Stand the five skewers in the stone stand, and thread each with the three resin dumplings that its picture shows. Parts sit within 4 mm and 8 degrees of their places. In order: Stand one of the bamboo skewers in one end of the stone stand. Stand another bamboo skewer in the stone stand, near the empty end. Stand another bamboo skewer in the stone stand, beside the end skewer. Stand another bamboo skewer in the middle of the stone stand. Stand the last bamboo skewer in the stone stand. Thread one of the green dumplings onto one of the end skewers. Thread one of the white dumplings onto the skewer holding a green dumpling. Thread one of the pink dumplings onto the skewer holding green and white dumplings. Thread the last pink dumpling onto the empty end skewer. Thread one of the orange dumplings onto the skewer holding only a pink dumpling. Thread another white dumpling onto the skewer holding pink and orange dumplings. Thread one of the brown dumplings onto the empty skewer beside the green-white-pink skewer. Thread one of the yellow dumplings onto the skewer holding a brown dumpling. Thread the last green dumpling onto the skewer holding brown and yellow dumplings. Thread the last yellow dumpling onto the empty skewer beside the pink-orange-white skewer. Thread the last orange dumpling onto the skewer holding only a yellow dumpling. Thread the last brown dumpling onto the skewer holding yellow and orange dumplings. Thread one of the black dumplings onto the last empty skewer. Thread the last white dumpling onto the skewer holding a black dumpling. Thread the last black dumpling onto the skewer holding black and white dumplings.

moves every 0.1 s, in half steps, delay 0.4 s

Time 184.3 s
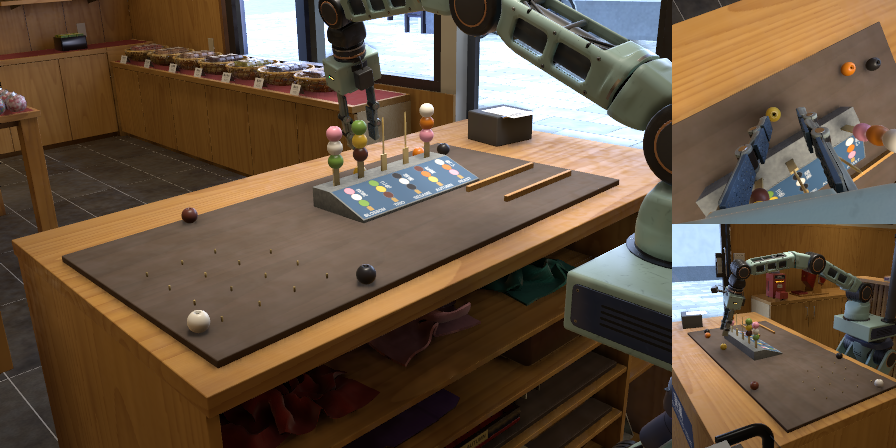C520 R511590617511594532588475541041e556519524

R496520501503550517500
R497520500502538513500
R500510500500524508500
R500508500500512506500
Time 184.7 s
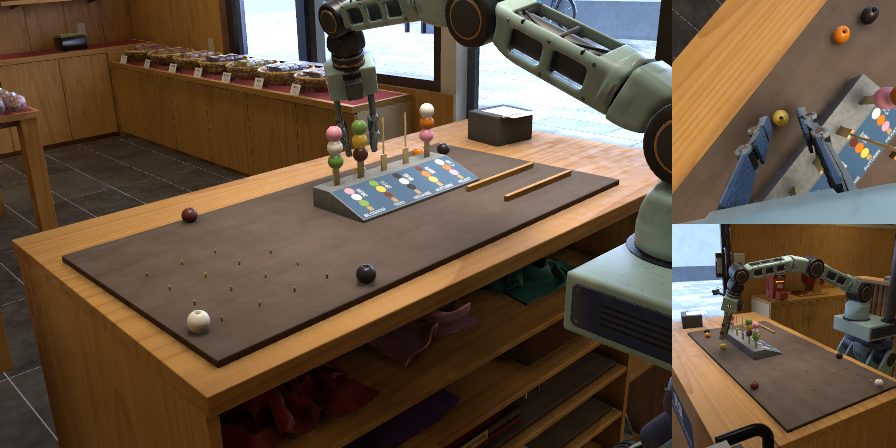C520 R509595618509595530599489503041e555523526

hold
hold
hold
R499510499
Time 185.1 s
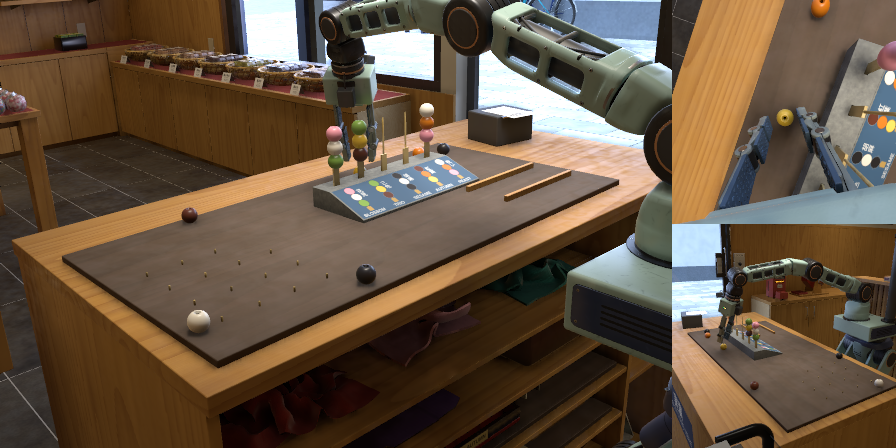C520 R509598618509596528597499474041e554526527

R500518497
R500526497
R500528500
R500528500
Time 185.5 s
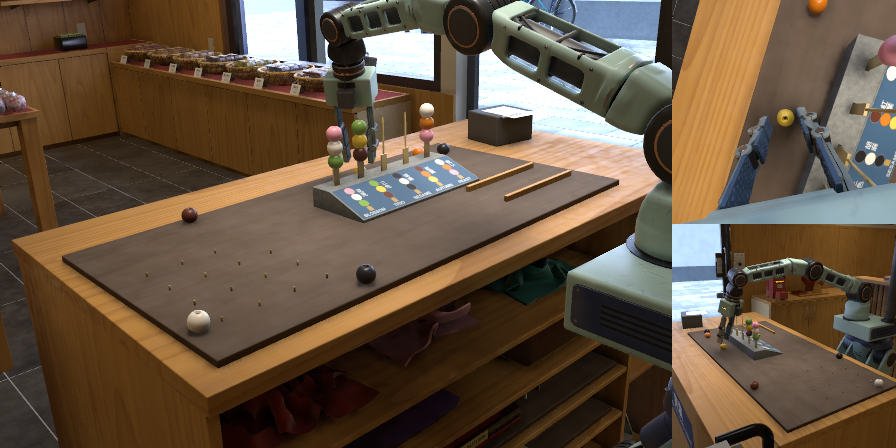C520 R509599618508596528596500472041e554525526

R500522500
R500512500
R500506500
hold
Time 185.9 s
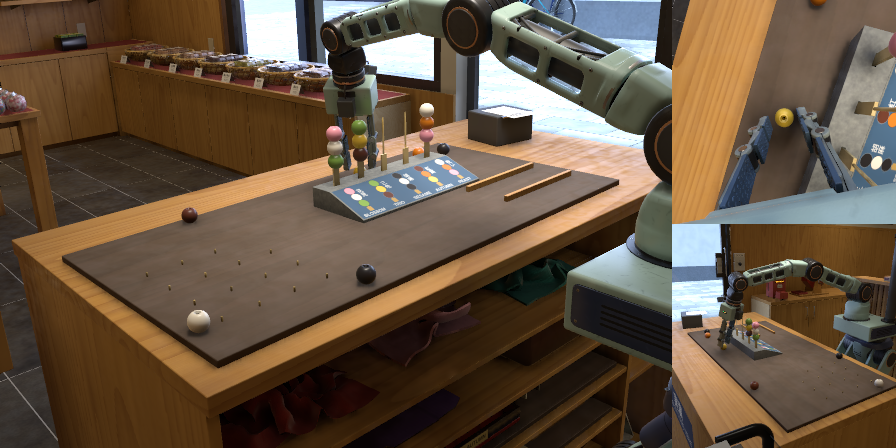C520 R509604617508596528596500472041e554526526

hold
hold
R500500500500500500481
hold
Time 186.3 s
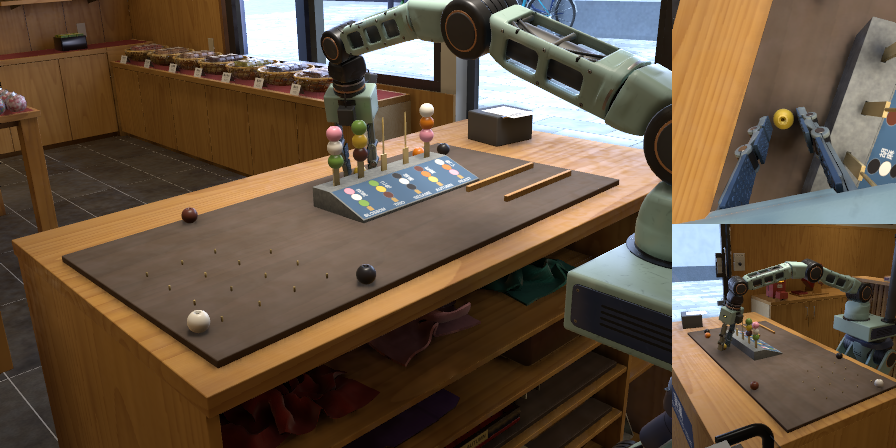C520 R509607617508596528596500472041e553526526

hold
hold
hold
R500500500500500500491
hold
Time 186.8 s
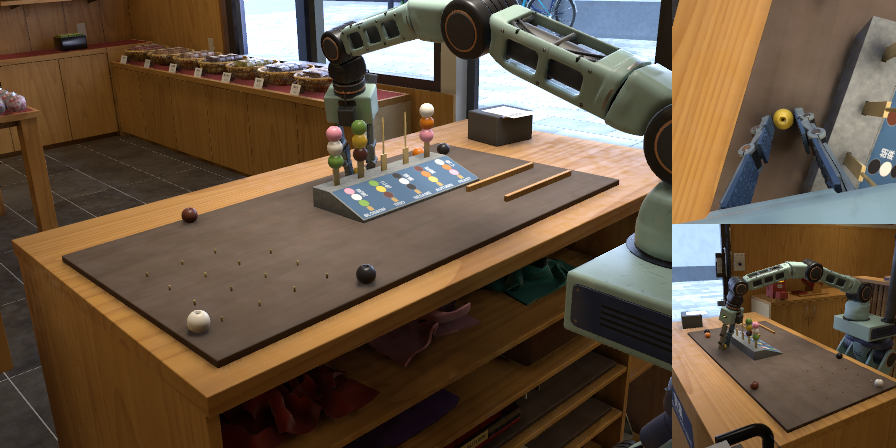C520 R509607617508596528596500472029e553526526

hold
R500488500
R500470500
R500448500499500501500
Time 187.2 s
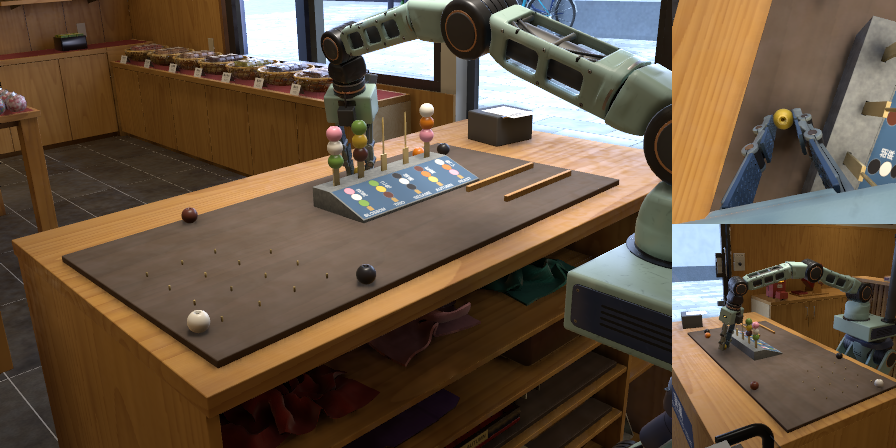C520 R509607617508596528596500472028e553526526

R500436497496500501500
R500424486490502504500
R501412470486506509500
R502408458479508513500
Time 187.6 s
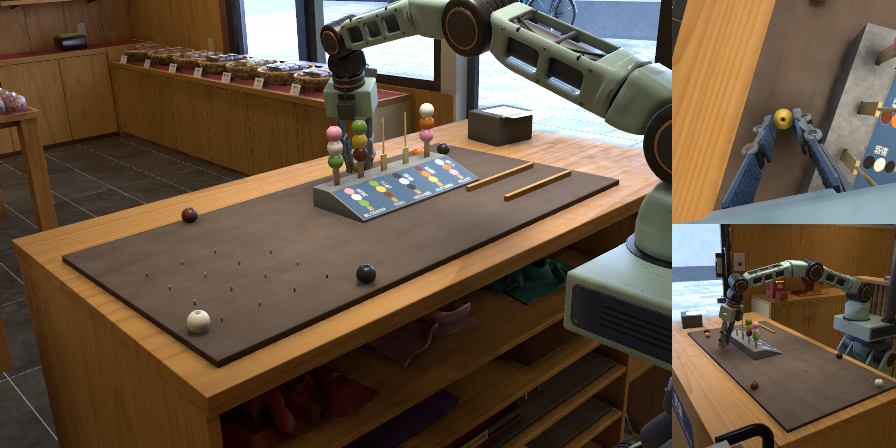C520 R509603617508596528596500472028e554525526

R504410445475510514500
R503416436473510516500
R503414425472510517500
R506420419469510517500
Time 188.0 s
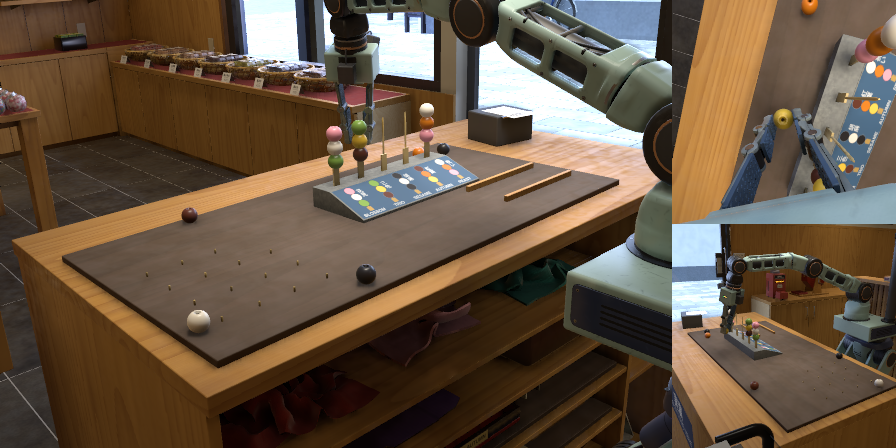C520 R509585613503598521595503470028e557522527

R506430416466510517500
R506440411463514520500
R507452401459514525500
R509476397458516526500
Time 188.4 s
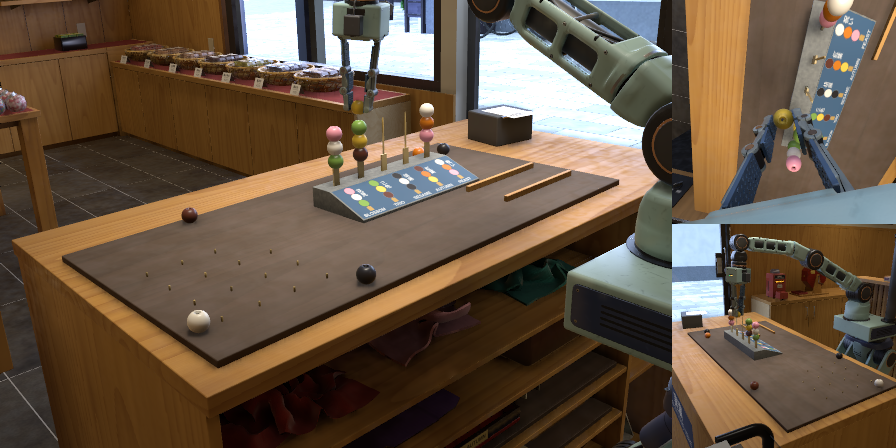C520 R509566599492600501592508462028e562514527

R509502394455516526500
R506530397455516526500
R506552402458514526500
R503566411464514523500
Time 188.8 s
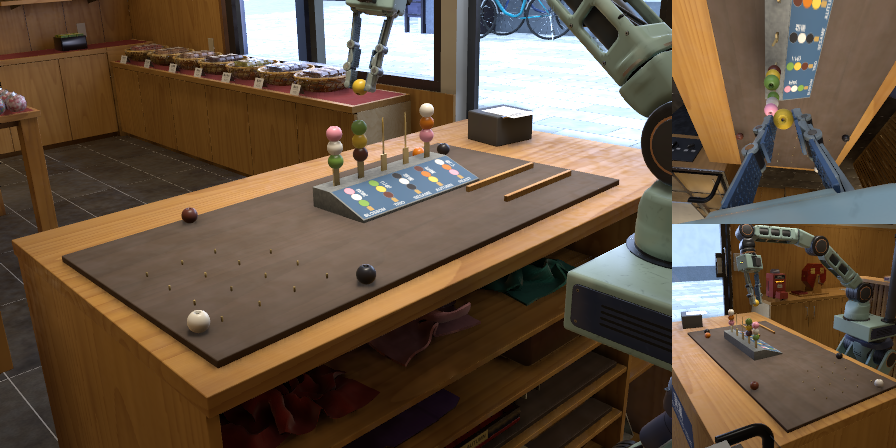C520 R510554579474594476586511450028e572500522

R502576421466512520500
R502584426469510517500
R502588435472510514500
R501592442475510514500
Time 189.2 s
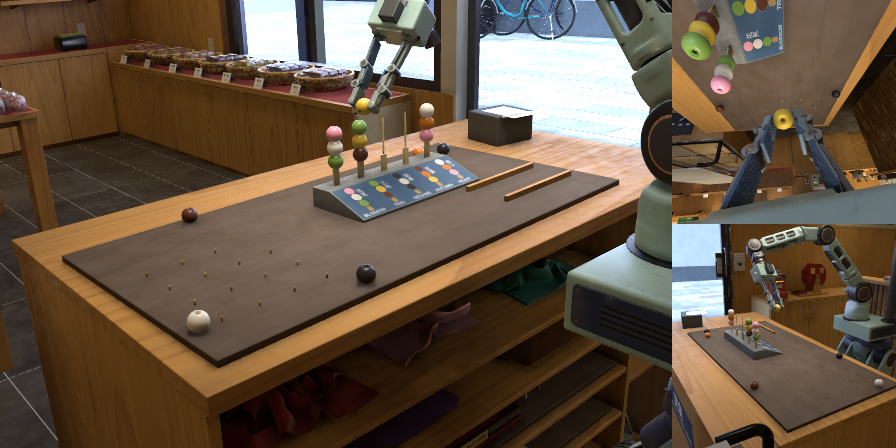C520 R512561557454576454578510438028e585488515

R501596450478508514500
R501596462480508512500
R501594473485506507500
R501582482489504506500
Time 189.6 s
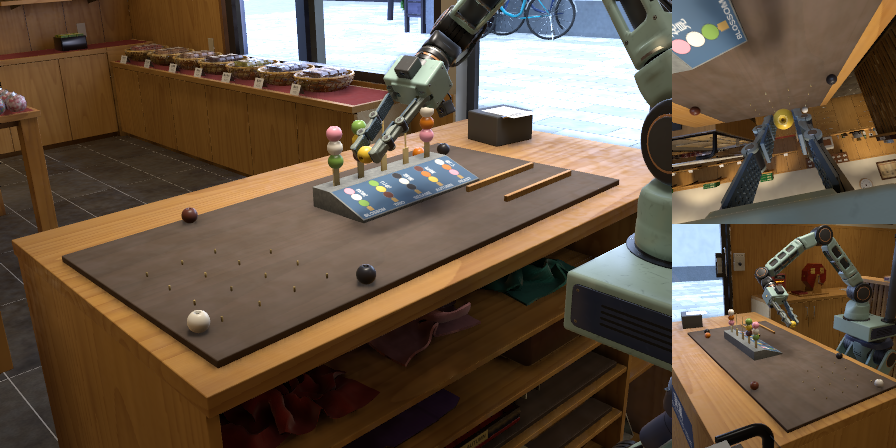C520 R512579542440557443571505430028e589488517

R500558492494502503500
R500532497499502501500
R501512501
hold
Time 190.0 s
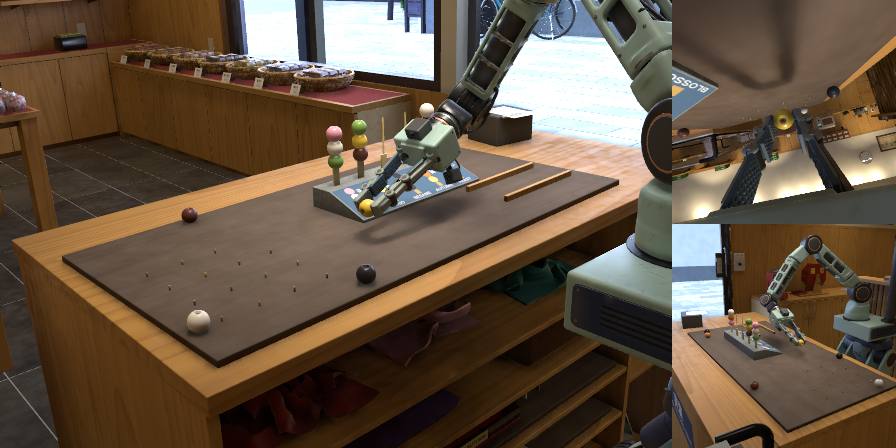C520 R512600534433543439567500426028e590499529

hold
hold
R500502500
R500508500
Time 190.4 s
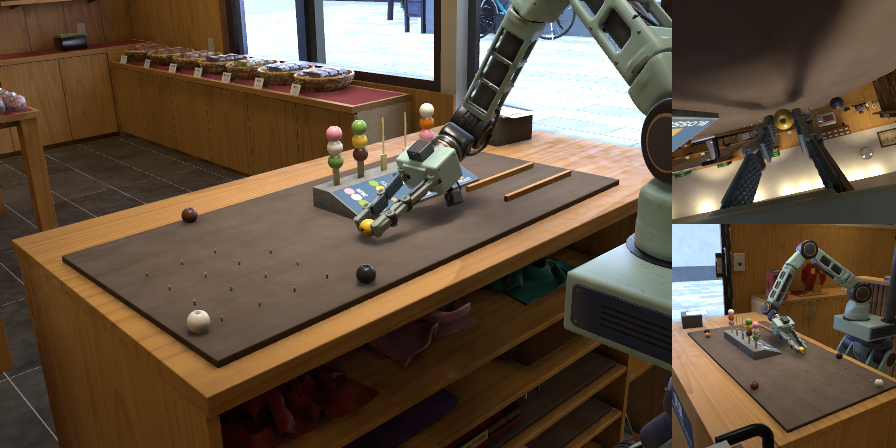C520 R512606533432541439566500425028e589505534

R500512500
R500510500
R500510500
R500500500
hold
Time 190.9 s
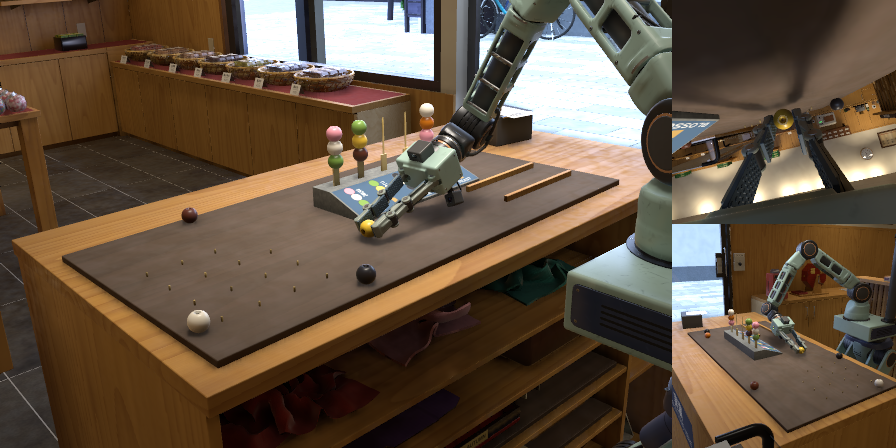C520 R512607533432541439566500425028e589506534

hold
hold
hold
hold
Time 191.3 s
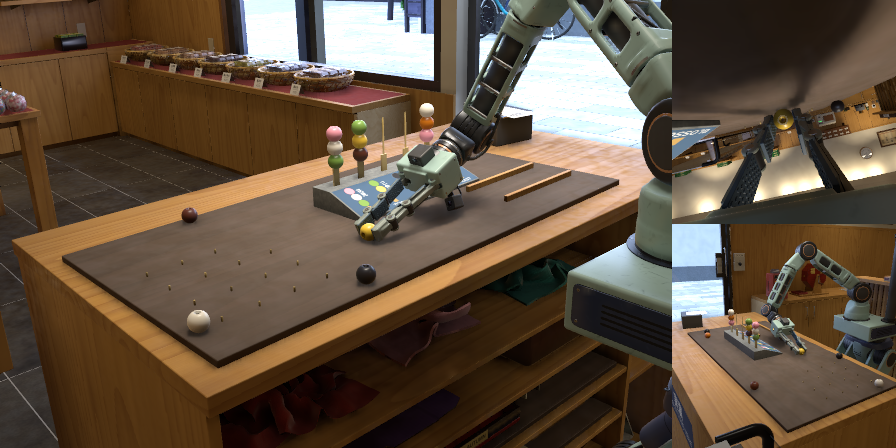C520 R512608533431540439566500425028e589507535

R500500500500500500513
hold
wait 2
R500498500
R500486500
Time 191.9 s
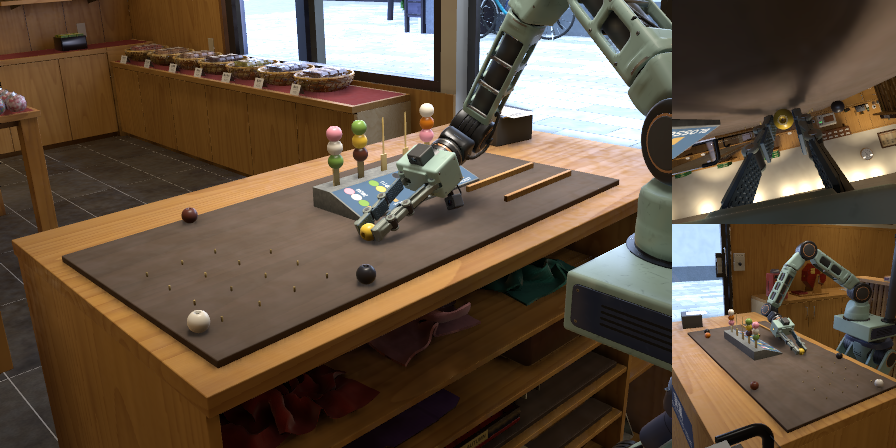C520 R512608533432541439566500425028e589506534

R500470500501500499500
R499464499508500491500
R499464499515500481500
R496466496527500470500
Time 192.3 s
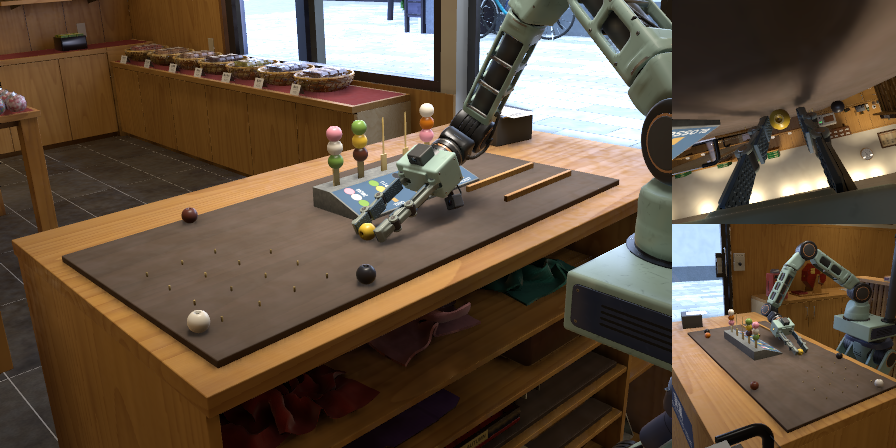C520 R512608533432541439566500425041e589506534

R496470496533498463500
R496476493535498459500
R496482496536500457500
R497486494538500459500
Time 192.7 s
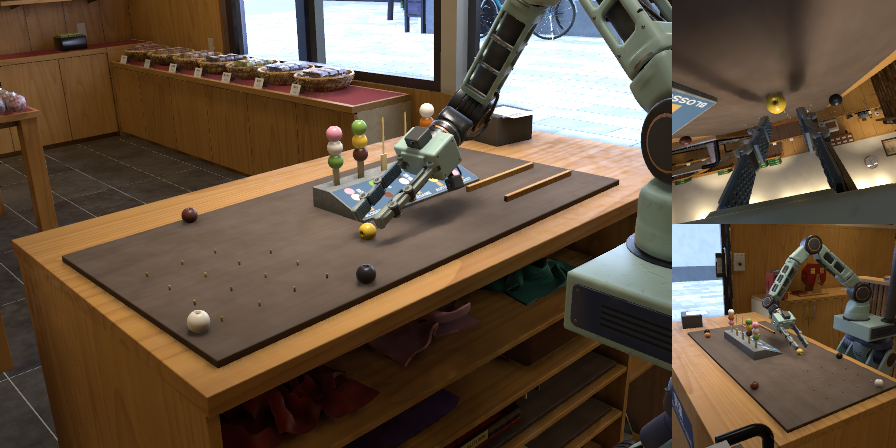C520 R512601533435549442566500425041e588498527

R499488496538500459500
R497490497538500459500
R494492497538500459500
R494496497538500456500
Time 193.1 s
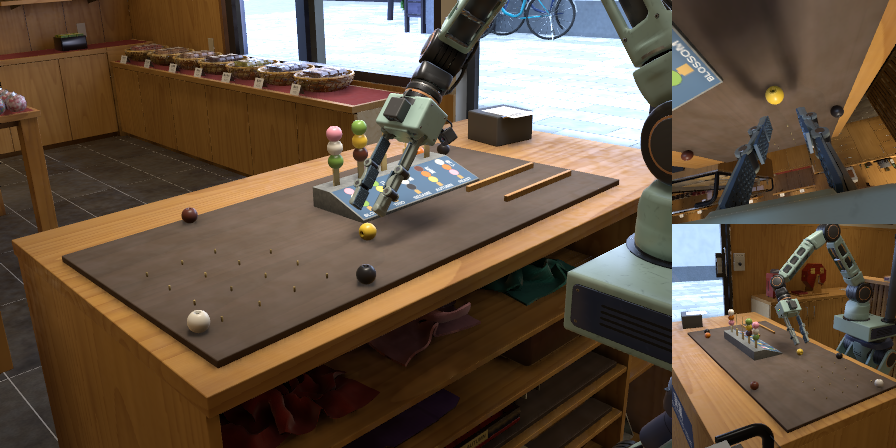C520 R511595532455579459567499425041e583483507

R496500496538500456500
R497504497536500457500
R497506497538500459500
R497510497539500457500
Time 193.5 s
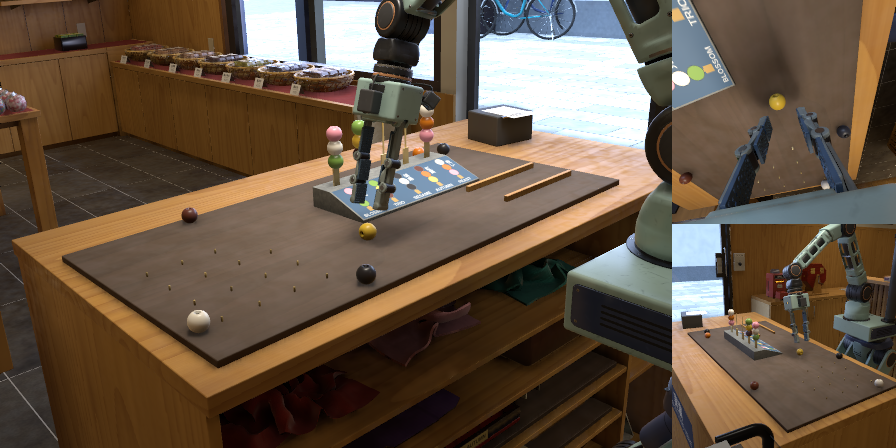C520 R510593531482597484567500425041e577478491

R497510497539500457500
R499512496538500456500
R499514496536500457500
R496516496538500459500
